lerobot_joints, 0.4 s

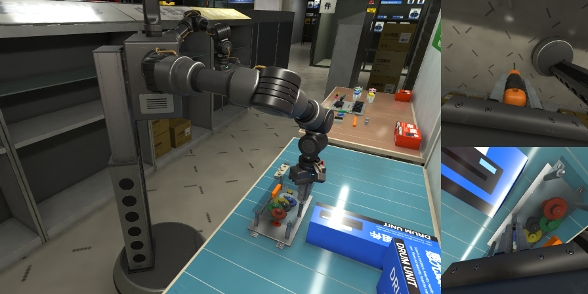R joints 94 49 -123 88 -60 4 -149, 520 -438 96, 0 0 -100, -99 -14 0, 8. L joints 129 57 -125 130 -76 14 114, 400 380 290, 0 0 -100, -69 -72 0, 33. Torso joints 807. Base. Camera 86 -1112 661, 18 87 -45, 98 -19 2
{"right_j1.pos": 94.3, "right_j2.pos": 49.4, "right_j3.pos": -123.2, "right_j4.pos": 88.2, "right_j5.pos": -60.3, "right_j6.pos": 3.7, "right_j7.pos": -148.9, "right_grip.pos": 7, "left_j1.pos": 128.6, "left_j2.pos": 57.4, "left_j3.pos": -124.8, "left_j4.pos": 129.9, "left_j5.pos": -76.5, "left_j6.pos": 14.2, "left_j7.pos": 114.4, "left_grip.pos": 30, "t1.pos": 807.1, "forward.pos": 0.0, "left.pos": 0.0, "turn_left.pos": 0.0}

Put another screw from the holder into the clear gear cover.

{"right_j1.pos": 93.2, "right_j2.pos": 49.0, "right_j3.pos": -123.2, "right_j4.pos": 87.5, "right_j5.pos": -59.4, "right_j6.pos": 3.4, "right_j7.pos": -149.1, "right_grip.pos": 0, "left_j1.pos": 128.6, "left_j2.pos": 57.4, "left_j3.pos": -124.8, "left_j4.pos": 129.9, "left_j5.pos": -76.5, "left_j6.pos": 14.3, "left_j7.pos": 114.4, "left_grip.pos": 1, "t1.pos": 807.1, "forward.pos": 0.0, "left.pos": 0.0, "turn_left.pos": 0.0}
